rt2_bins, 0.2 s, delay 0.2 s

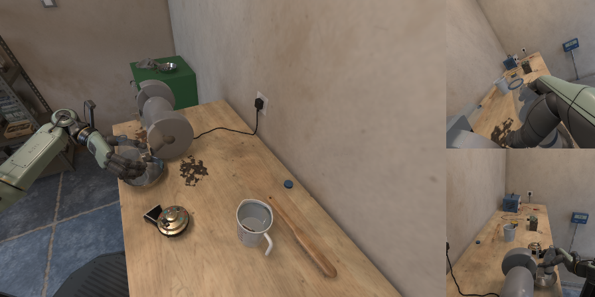R 398 -229 1029, 51 -72 -47, -82 -57 0, 78, tips 19 8 149, 27 104 150, 6 105 150, -16 106 145. Camera 50 -651 1513, 68 25 -69, 35 -94 0

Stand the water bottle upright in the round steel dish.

0 125 131 152 124 125 128 82 128 128 128 128 128 128 128 128 128 128 128 128
